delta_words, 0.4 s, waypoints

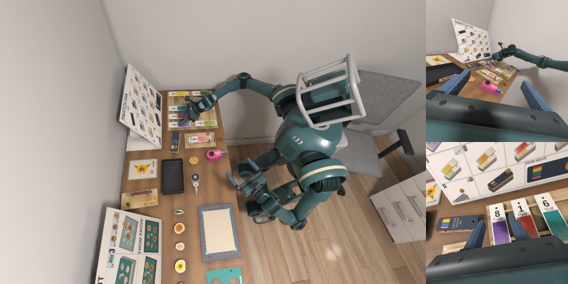R -121 940 778, -73 68 -9, -12 0 99, 51. L 176 818 412, -56 7 83, 82 -9 56, 110. Base. Camera 1004, 6 83 55, 100 -7 0

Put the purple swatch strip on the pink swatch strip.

R left 31 down 36 near 4 tipaway 0 L right 0 B500500500
